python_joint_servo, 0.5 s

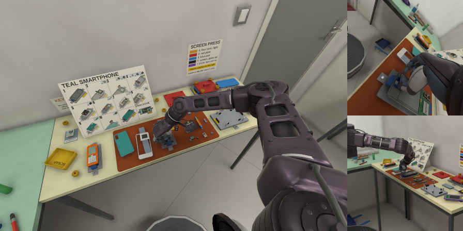R joints 80 44 -109 92 117 -40 -63, 460 -99 26, 0 0 -100, -1 100 0, 3, tips 14 27 90, 16 48 92, 5 36 58, -8 34 51, -18 34 46. Torso joints 614. Base. Head -20 49. Camera 125 -29 582, 62 -23 -75, -34 -94 0
arm.servo_j([1.393, 0.770, -1.904, 1.604, 2.044, -0.704, -1.095])
arm.gripper.move(0.003)
arm.move_thumb(0.014, 0.027, 0.090)
arm.move_index(0.016, 0.048, 0.092)
arm.move_middle(0.005, 0.036, 0.058)
arm.move_ring(-0.008, 0.034, 0.051)
arm.move_little(-0.018, 0.034, 0.046)
torso.move(0.614)
base.move(0.000, 0.000, 0.000)
head.move(-0.352, 0.849)

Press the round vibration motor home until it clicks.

arm.servo_j([1.417, 0.783, -1.900, 1.628, 2.038, -0.719, -1.072])
arm.gripper.move(0.016)
arm.move_thumb(0.013, 0.019, 0.091)
arm.move_index(0.014, 0.060, 0.092)
arm.move_middle(0.005, 0.036, 0.062)
arm.move_ring(-0.008, 0.034, 0.055)
arm.move_little(-0.018, 0.033, 0.050)
